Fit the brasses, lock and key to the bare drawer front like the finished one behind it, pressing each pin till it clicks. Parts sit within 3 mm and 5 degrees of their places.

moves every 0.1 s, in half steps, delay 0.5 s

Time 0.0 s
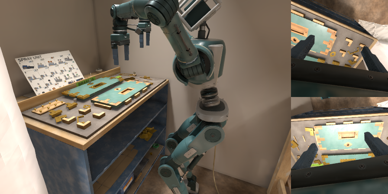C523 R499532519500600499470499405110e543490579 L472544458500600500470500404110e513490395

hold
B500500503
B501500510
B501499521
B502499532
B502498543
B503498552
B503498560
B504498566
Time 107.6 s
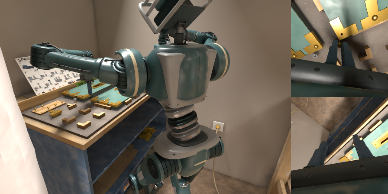C523 R528562517500600500411500455060e599526531 L420597485499600500540500408011e404530412

L500504500
L501508501
L501508501
L500508500
L500508500
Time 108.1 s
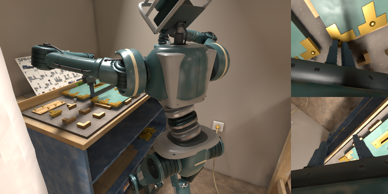C523 R528562517500600500411500455060e599526531 L422599486500600500539500408011e404531414

L500508500
L500508500
L500508500
hold
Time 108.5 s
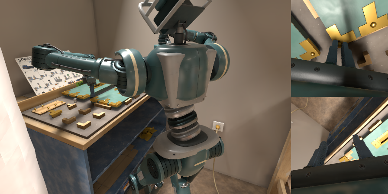C523 R528562517500600500411500455060e599526531 L422600486500600500539500408011e404531414

hold
hold
L499508499
L500510497
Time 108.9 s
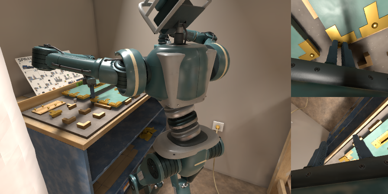C523 R528562517500600500411500455060e599526531 L422602486500600500539500408011e404531414

L500512497
L500512497500500500510
L500510497500500500506
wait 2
L500498500
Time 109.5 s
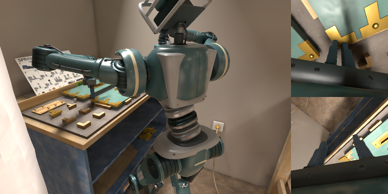C523 R528562517500600500411500455060e599526531 L422602486500600501539501408011e404532414

L499486501
L500474503
L501478501
L500488500
L500494500
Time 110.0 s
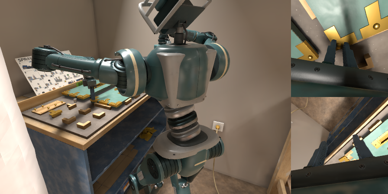C523 R528562517500600500411500455060e599526531 L422604486500600501539501408017e404532414

hold
hold
L500500500500500500483
hold
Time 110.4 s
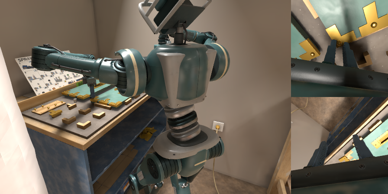C523 R528562517500600500411500455060e599526531 L422600486500600501539501408017e404531414

hold
hold
L500502500
L500508500
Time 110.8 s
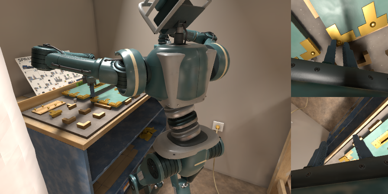C523 R528562517500600500411500455060e599526531 L422599486500600501539501408017e404531414

L500514500
L499518499
L499518499
L499524496
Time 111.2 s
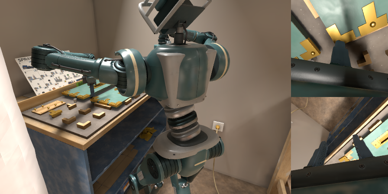C523 R528562517500600500411500455060e599526531 L422599486500600501539501408000e404531413

L497528494497500500500e500502503
L497526494
hold
hold
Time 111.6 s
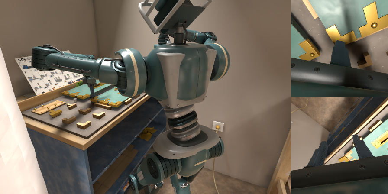C523 R528562517500600500411500455060e599526531 L422601486500600501539501408000e404532414

L500510497
L497498497
L482478495
L459462491500496500500
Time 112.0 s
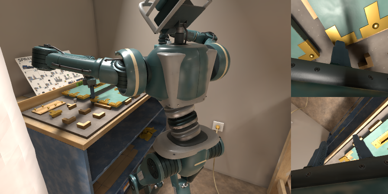C523 R528562517500600500411500455060e599526531 L422602486499600501539502408000e404532414

L427468485500494500500
L399486478500492500524
L387498474500492500500e498504472
L387500474499492501500e499502482
